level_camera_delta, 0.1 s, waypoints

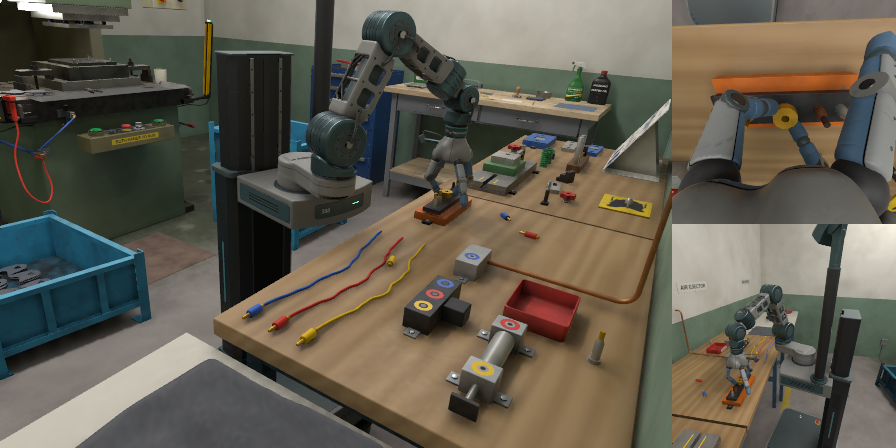R 340 429 1291, 0 100 0, 99 0 16, 26, tips 0 -23 155, 119 0 143, 0 22 156, -119 0 142. Base. Camera 492, 2 39 92, 100 -5 0

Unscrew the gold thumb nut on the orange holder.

R498500502500472500486t500516492i499500501m500472483r503500502
